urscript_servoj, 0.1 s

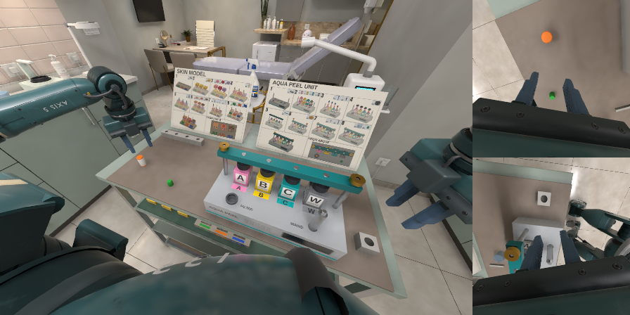R joints 112 56 -92 126 -71 95 -38, 341 -198 218, 1 1 -100, -94 -33 -1, 31. L joints 93 88 -88 107 -94 94 -104, 380 480 142, 5 9 -99, 85 -53 0, 44. Torso joints 403. Base. Camera 107 29 477, 68 26 -68, 36 -93 0
servoj([1.9495, 0.9787, -1.5983, 2.2076, -1.2326, 1.6652, -0.6661]) # right
rq_move(183) # right
servoj([1.6285, 1.5384, -1.5336, 1.8635, -1.6424, 1.6396, -1.8115]) # left
rq_move(153) # left
set_torso([0.403])
set_base([0.000, 0.000, 0.0000])

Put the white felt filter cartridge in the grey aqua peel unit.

servoj([1.9874, 1.1623, -1.6404, 2.1830, -1.2529, 1.7301, -0.6606]) # right
servoj([1.5609, 1.5304, -1.5773, 1.7349, -1.7278, 1.5318, -1.7352]) # left
